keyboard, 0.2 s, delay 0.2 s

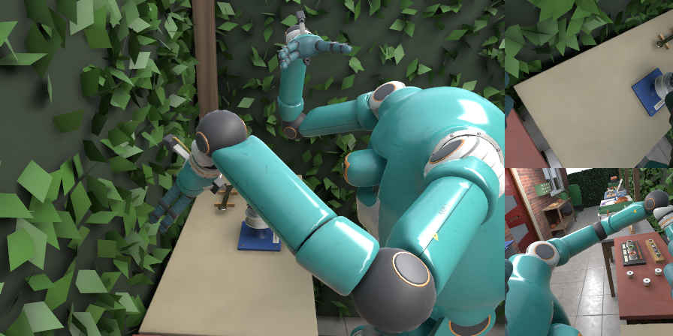R 139 123 957, 7 7 -100, -99 16 -5, 126, tips 0 -75 146, 12 74 147, -12 74 147. L -125 353 700, -34 73 60, 62 -30 72, 126, tips 0 75 145, 12 -74 147, -12 -74 147. Base. Camera 652, 0 39 92, 100 1 0

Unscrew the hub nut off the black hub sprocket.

L> d8 f1 w57 k4 e12 j2
